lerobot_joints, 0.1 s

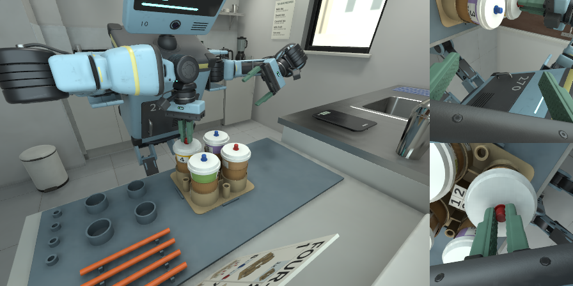R joints 132 29 -92 121 -78 89 -35, 389 -79 167, 1 -1 -100, -80 -60 0, 12. L joints 119 76 -76 119 -34 70 -158, 381 207 276, -16 -83 -54, -23 -50 84, 97. Torso joints 380. Base. Camera 883 -322 446, -71 51 -48, 58 82 1
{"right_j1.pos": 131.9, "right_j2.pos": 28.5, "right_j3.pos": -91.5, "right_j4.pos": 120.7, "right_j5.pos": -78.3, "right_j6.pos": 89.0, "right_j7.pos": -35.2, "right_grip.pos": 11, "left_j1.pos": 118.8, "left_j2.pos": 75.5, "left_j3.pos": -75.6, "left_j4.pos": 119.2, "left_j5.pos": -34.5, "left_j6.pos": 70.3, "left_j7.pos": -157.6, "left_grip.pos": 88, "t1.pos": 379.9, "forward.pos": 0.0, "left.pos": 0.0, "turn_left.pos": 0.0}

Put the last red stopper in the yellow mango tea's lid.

{"right_j1.pos": 131.6, "right_j2.pos": 28.5, "right_j3.pos": -91.8, "right_j4.pos": 120.8, "right_j5.pos": -78.7, "right_j6.pos": 88.8, "right_j7.pos": -35.1, "right_grip.pos": 6, "left_j1.pos": 118.8, "left_j2.pos": 75.5, "left_j3.pos": -75.6, "left_j4.pos": 119.2, "left_j5.pos": -34.5, "left_j6.pos": 70.3, "left_j7.pos": -157.6, "left_grip.pos": 88, "t1.pos": 379.9, "forward.pos": -0.2, "left.pos": -0.2, "turn_left.pos": 0.0}
